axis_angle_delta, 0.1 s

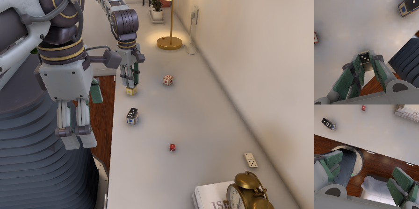R 380 -256 224, 1 1 -100, 0 -100 -1, 112. L 461 127 64, -1 0 -100, -58 -81 0, 23. Camera 487 -552 510, 9 75 -65, 99 -12 0

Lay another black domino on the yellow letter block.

right position: 0.0 0.0 0.0
left position: 0.0 0.1 -0.7; rotation: 0.24 -0.89 -0.38 0.1; gripper: 1.3
